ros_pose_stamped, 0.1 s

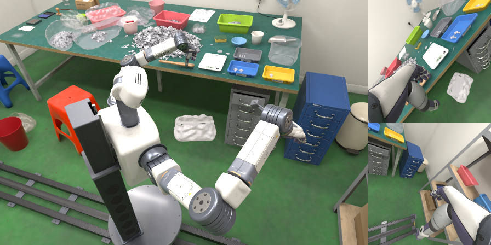R 466 -416 544, 0 0 -100, 100 0 0, 96, tips 15 -12 123, 21 106 124, 4 106 125, -13 107 122, -28 104 102. L 618 451 398, -3 13 -99, -90 -44 -3, 66, tips 15 -7 124, 21 -87 126, 4 -88 125, -12 -88 122, -26 -86 110. Base. Camera -134 -759 1252, 36 62 -70, 85 -52 -3
right_pose: {position: {x: 0.4660, y: -0.4160, z: 0.5440}, orientation: {x: 0.707, y: 0.707, z: 0.000, w: 0.000}}
right_gripper: {position: 0.0960}
right_thumb: {thumb_x: 0.0150, thumb_y: -0.0120, thumb_z: 0.1231}
right_index: {index_x: 0.0211, index_y: 0.1056, index_z: 0.1242}
right_middle: {middle_x: 0.0040, middle_y: 0.1063, middle_z: 0.1253}
right_ring: {ring_x: -0.0125, ring_y: 0.1067, ring_z: 0.1216}
right_little: {little_x: -0.0281, little_y: 0.1044, little_z: 0.1022}
left_pose: {position: {x: 0.6185, y: 0.4507, z: 0.3976}, orientation: {x: -0.848, y: 0.526, z: 0.047, w: 0.048}}
left_gripper: {position: 0.0661}
left_thumb: {thumb_x: 0.0149, thumb_y: -0.0066, thumb_z: 0.1241}
left_index: {index_x: 0.0209, index_y: -0.0875, index_z: 0.1258}
left_middle: {middle_x: 0.0041, middle_y: -0.0877, middle_z: 0.1251}
left_ring: {ring_x: -0.0124, ring_y: -0.0881, ring_z: 0.1216}
left_little: {little_x: -0.0263, little_y: -0.0861, little_z: 0.1100}
base: {forward: 0.0000, left: 0.0000, turn_left: 0.000}

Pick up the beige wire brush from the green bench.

right_pose: {position: {x: 0.4662, y: -0.4161, z: 0.5438}, orientation: {x: 0.707, y: 0.707, z: 0.000, w: 0.000}}
left_pose: {position: {x: 0.6184, y: 0.5100, z: 0.3886}, orientation: {x: -0.867, y: 0.492, z: 0.057, w: 0.059}}
left_thumb: {thumb_x: 0.0155, thumb_y: -0.0065, thumb_z: 0.1247}
left_index: {index_x: 0.0209, index_y: -0.0877, index_z: 0.1258}
left_middle: {middle_x: 0.0041, middle_y: -0.0879, middle_z: 0.1252}
left_ring: {ring_x: -0.0124, ring_y: -0.0876, ring_z: 0.1217}
left_little: {little_x: -0.0272, little_y: -0.0896, little_z: 0.1087}
